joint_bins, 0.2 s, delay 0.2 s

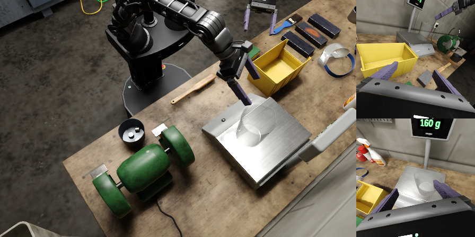R joints -31 34 -24 55 6 56 155, 727 -74 318, 61 28 -74, 49 -87 8, 110. L joints 23 -5 -16 123 57 62 65, 474 280 176, 62 -66 -43, -69 -72 12, 110. Torso joints 537. Camera 958 -570 1044, -36 28 -89, 61 79 0

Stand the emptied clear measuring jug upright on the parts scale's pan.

done
